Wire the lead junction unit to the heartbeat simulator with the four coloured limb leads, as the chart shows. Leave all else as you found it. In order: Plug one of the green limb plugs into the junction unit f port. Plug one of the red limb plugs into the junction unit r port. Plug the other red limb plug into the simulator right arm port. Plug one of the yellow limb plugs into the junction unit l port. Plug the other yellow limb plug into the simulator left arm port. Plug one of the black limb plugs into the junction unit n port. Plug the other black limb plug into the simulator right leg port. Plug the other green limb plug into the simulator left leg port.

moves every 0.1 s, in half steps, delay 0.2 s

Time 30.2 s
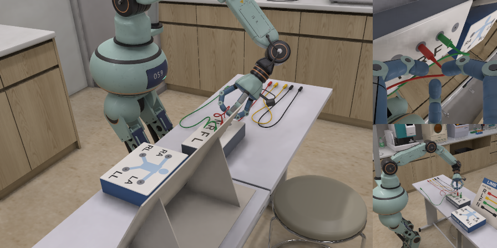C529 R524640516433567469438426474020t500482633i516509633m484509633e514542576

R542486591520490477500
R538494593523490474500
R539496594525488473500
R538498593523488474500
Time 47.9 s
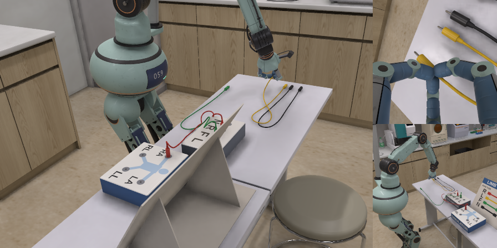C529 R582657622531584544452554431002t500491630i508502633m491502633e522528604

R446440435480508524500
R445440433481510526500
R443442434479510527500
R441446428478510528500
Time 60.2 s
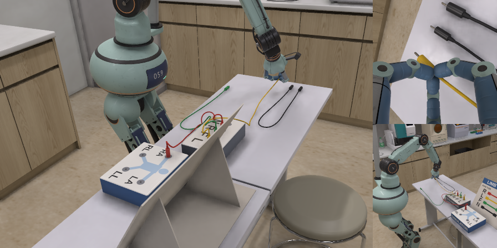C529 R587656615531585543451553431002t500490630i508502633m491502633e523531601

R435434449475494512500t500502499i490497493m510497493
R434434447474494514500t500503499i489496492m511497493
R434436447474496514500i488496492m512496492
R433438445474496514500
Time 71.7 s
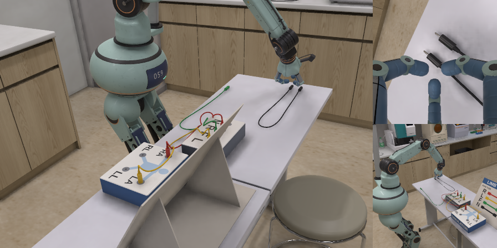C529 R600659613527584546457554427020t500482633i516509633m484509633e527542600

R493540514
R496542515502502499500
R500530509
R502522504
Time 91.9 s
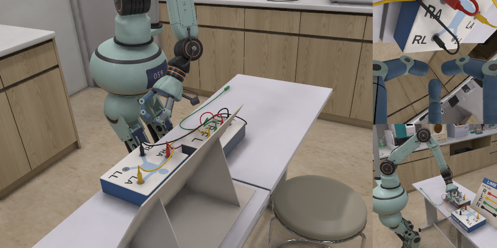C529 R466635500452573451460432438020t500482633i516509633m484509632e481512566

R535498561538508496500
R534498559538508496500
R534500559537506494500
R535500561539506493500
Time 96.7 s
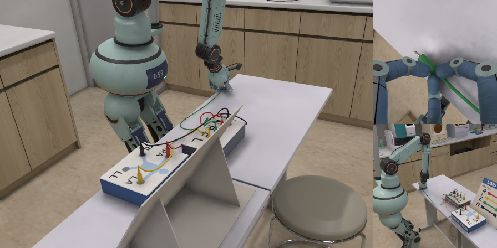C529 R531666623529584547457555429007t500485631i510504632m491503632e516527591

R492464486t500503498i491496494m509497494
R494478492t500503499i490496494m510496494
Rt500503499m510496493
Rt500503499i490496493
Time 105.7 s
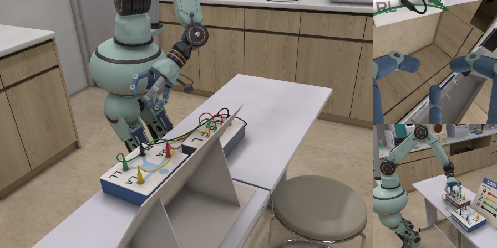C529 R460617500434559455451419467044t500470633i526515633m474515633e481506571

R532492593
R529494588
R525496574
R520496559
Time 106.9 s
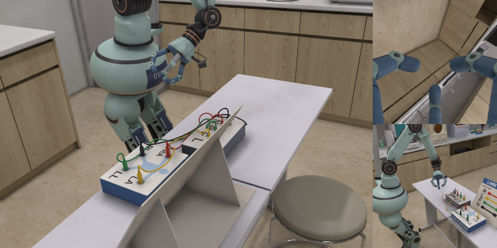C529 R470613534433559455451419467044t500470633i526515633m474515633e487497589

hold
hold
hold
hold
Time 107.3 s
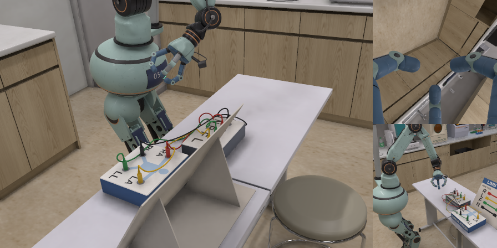C529 R470613534433559455451419467044t500470633i526515633m474515633e487497589

hold
hold
hold
hold
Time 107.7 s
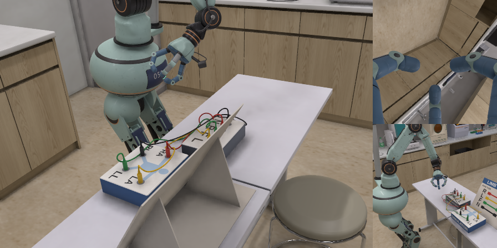C529 R470613534433559455451419467044t500470633i526515633m474515633e487497589

done
